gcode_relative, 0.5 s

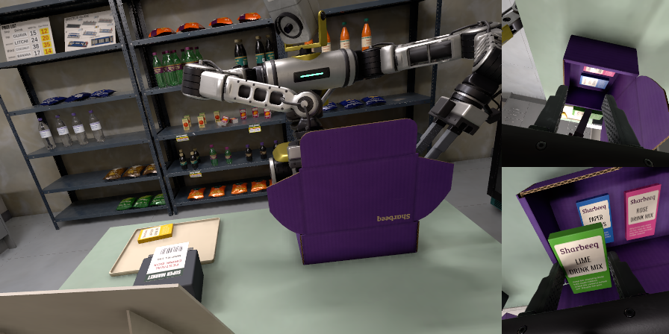R 505 -88 129, 25 -1 -97, 4 100 -1, 54. L 485 169 191, -6 -58 -81, 100 -8 -2, 44. Base. Camera 1125 -210 457, -93 -3 -35, 2 99 -15

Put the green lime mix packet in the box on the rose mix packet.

T1 G91 G1 X7.1 Y101.9 Z-16.2 A0.0 B0.0 C0.0 S51.0
